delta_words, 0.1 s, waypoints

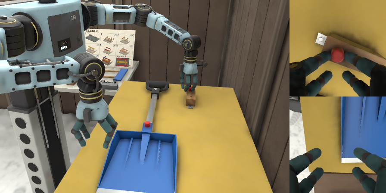R -142 426 567, 0 100 0, 99 0 -13, 50, tips 19 -33 130, 19 33 131, -19 33 131, -19 -33 131. L 215 498 1087, 0 100 0, 23 0 -97, 20, tips 18 17 131, 19 -18 131, -19 -17 131, -19 16 131. Base. Camera 1409, 0 45 89, 100 0 0

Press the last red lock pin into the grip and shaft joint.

R right 0 tipaway 0 open 1t500501500i500500500m500500500 L up 5 tipaway 0 close 7t500495499i500507499m500504499r500495498 B500500500
